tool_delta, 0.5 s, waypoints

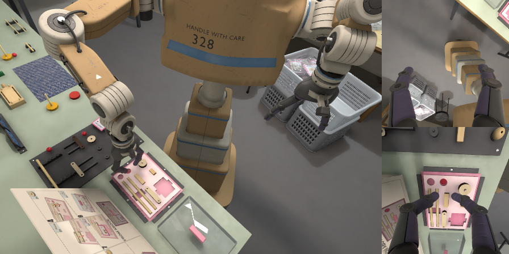R -149 702 364, 0 100 -2, 70 1 71, 24, tips 0 -21 146, 0 20 147. L 324 468 397, 0 100 0, -98 0 18, 126, tips 0 75 146, 0 -74 147. Base. Camera 757, 6 79 61, 100 -8 0

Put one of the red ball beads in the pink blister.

R686476498499501506501t500501500i500500500 L500502500500500500500 B500500500
